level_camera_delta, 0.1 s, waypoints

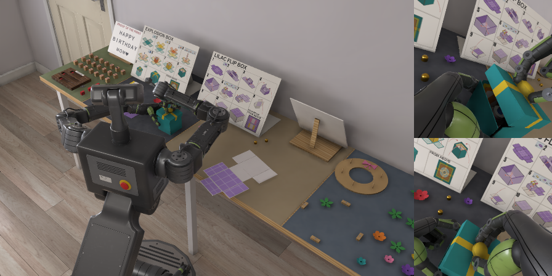R -190 1222 1721, -21 96 16, 66 2 75, 20, tips 15 30 124, 24 65 125, 6 65 125, -11 43 56, -22 42 51. L -219 1298 1747, 71 42 -56, -62 0 -79, 85, tips 15 3 125, 24 -98 126, 6 -97 126, -10 -41 65, -21 -40 58. Base. Camera 1340, 0 63 78, 100 1 0

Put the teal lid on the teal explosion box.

R498500501499500500486t501518494i499493498m500490496r501499500l501499501 L500500500501498500499t500499501i500501501m500500500r500500500l500500498 B500500500
